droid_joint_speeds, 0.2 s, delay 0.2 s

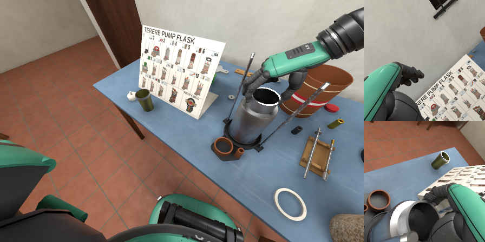R joints 114 52 -92 104 123 -67 -46, 480 -94 197, 0 0 -100, -6 100 0, 64, tips 16 9 124, 24 88 125, 6 87 125, -10 43 56, -22 42 51. L joints 77 74 0 99 105 -97 -6, 432 371 471, 30 -21 -93, -76 54 -36, 96, tips 15 12 123, 21 -106 124, 4 -106 125, -13 -107 122, -28 -104 102. Torso joints 160. Base. Head 19 41. Camera 179 27 450, 53 24 -81, 31 -95 -8

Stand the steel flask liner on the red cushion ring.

[0.01, 0.00, 0.00, 0.01, 0.00, 0.00, 0.01, 0.26, -0.003, -0.021, -0.001, 0.001, 0.023, 0.000, 0.000, 0.023, 0.001, 0.000, 0.000, 0.000, 0.000, 0.000, 0.000, 0.00, 0.00, 0.00, 0.00, 0.00, 0.00, 0.00, 0.00, 0.000, 0.000, 0.000, 0.000, 0.000, 0.000, 0.000, 0.000, 0.000, 0.000, 0.000, 0.000, 0.000, 0.000, 0.000, 0.000, 0.000, 0.000, 0.00, 0.00, 0.00]
